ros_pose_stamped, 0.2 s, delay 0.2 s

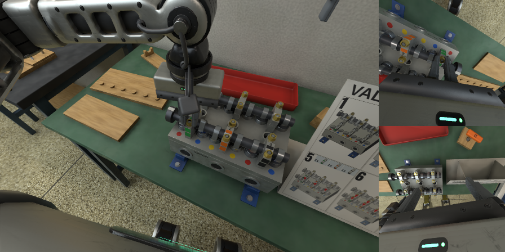R 468 -178 358, 0 0 -100, 0 -100 0, 110. L 341 77 176, 0 0 -100, -2 100 0, 13. Base. Head 14 53. Camera 112 18 468, 58 15 -80, 25 -97 0
right_pose: {position: {x: 0.4685, y: -0.1781, z: 0.3585}, orientation: {x: -1.000, y: 0.000, z: 0.000, w: 0.000}}
right_gripper: {position: 0.1100}
left_pose: {position: {x: 0.3406, y: 0.0770, z: 0.1755}, orientation: {x: -0.009, y: 1.000, z: -0.001, w: 0.002}}
left_gripper: {position: 0.0125}
base: {forward: 0.0000, left: 0.0000, turn_left: 0.000}
head: {pan: 0.252, tilt: 0.931}

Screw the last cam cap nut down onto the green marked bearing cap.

right_pose: {position: {x: 0.4682, y: -0.1781, z: 0.3586}, orientation: {x: -1.000, y: 0.000, z: 0.000, w: 0.000}}
left_pose: {position: {x: 0.3403, y: 0.0777, z: 0.1754}, orientation: {x: 0.451, y: 0.893, z: 0.000, w: 0.003}}
left_gripper: {position: 0.0085}
